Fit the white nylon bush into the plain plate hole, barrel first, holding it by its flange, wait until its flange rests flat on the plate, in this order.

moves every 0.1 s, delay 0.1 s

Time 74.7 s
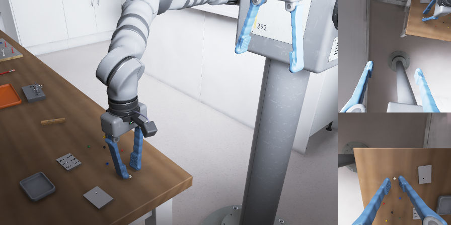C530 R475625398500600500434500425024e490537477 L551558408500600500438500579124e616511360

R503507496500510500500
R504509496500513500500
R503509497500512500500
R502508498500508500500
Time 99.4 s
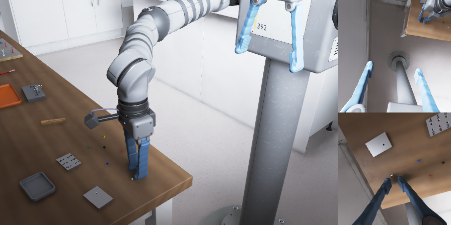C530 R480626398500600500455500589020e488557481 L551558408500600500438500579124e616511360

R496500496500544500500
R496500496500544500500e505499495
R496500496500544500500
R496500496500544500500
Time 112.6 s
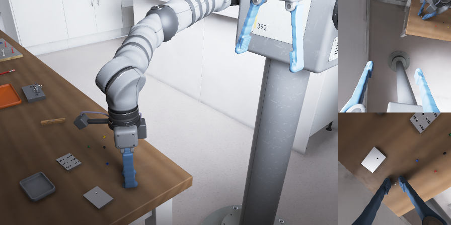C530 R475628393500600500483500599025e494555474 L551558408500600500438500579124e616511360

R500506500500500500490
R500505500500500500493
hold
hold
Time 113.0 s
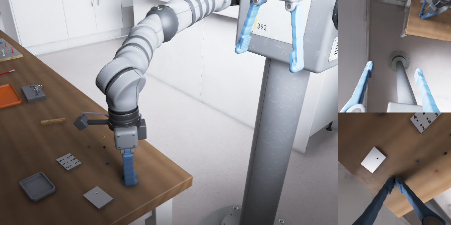C530 R475628393500600500483500599006e494555474 L551558408500600500438500579124e616511360

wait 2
R500502500500500500508
R500500500500500500518
R502496501
R504491501
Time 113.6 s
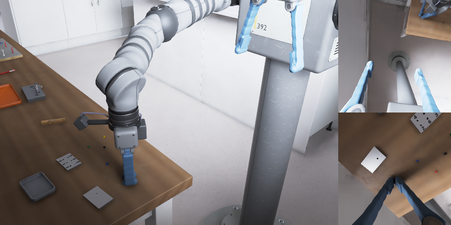C530 R475628394500600500483500599009e494555474 L551558408500600500438500579124e616511360

R506488501
R506487501
hold
R503495501
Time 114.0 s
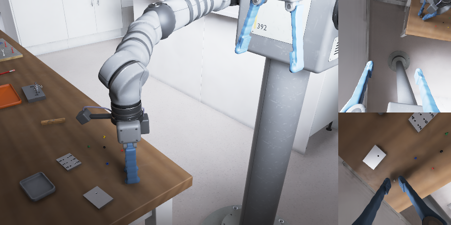C530 R477625394500600500483500599024e492553476 L551558408500600500438500579124e616511360

hold
hold
hold
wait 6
R498502499500509500500
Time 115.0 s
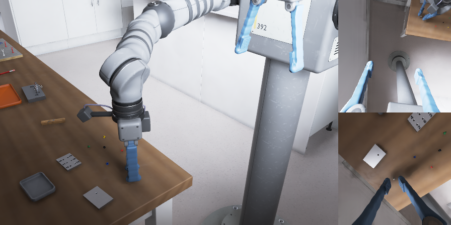C530 R477624394500600500483500599024e491553476 L551558408500600500439500579124e616511360

R496505499500518500500
R495507499500527500500
R495508500500530500500
R497507500500527500500
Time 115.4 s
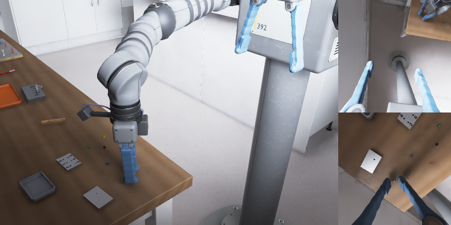C530 R476625394500600500503500600024e492554476 L551558408500600500439500579124e616511360

R498507500500522500500
R499507499500513500500
R500508499500507500500
R500507500
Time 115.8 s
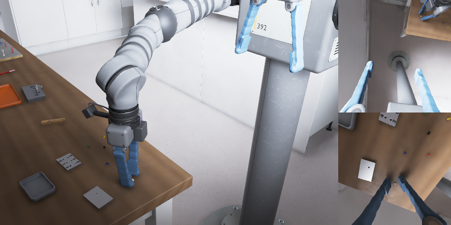C530 R475628394500600500527500596024e493555475 L551558408500600500438500579124e616511360

hold
R500506501
hold
hold
R500506501500500500490
R500506501500500500490
R500506501500500500490
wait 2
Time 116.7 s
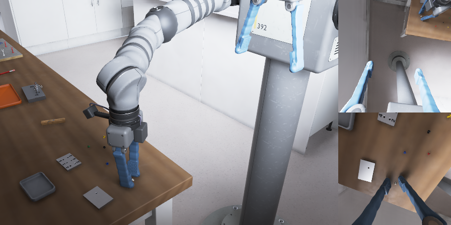C530 R475628394500600500528500596023e493556475 L551558408500600500438500579124e616511360

R500505500500500500494
hold
hold
hold
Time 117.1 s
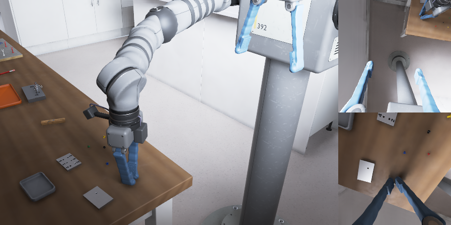C530 R475628394500600500528500596006e493556475 L551558408500600500438500579124e616511360

hold
hold
hold
hold
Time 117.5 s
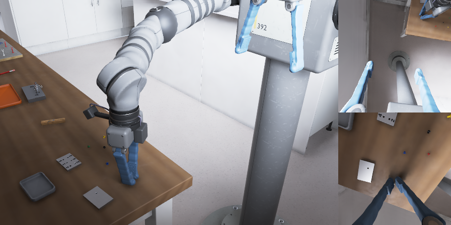C530 R475628394500600500528500596006e493556475 L551558408500600500438500579124e616511360

R500503500500500500508
R500501500500500500518
R502496499
R504492499e499499501
R506488499e498498501
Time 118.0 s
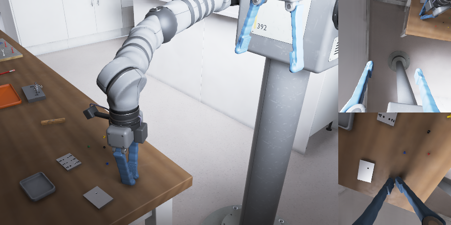C530 R475628394500600500528500596013e493556475 L551558408500600500438500579124e616511360

R506487500
R504490500
hold
hold
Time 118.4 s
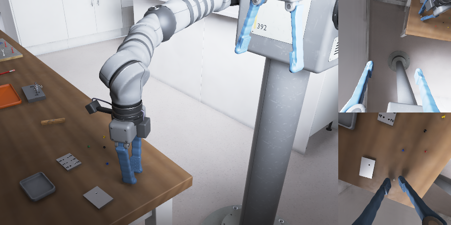C530 R477624394500600500528500596024e492555476 L551558408500600500439500579124e616511360

hold
hold
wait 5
R498502501500512500500
R496504502500526500500
